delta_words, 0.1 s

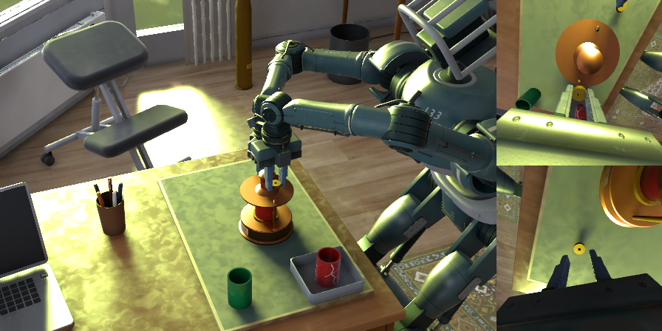R 44 1161 1542, 0 100 0, -58 0 -82, 38. L 62 1034 1329, 0 100 -1, 91 0 42, 25. Base. Camera 1973, 0 59 80, 100 0 0

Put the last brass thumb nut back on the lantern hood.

R down 8 L down 12 close 8 B500500500
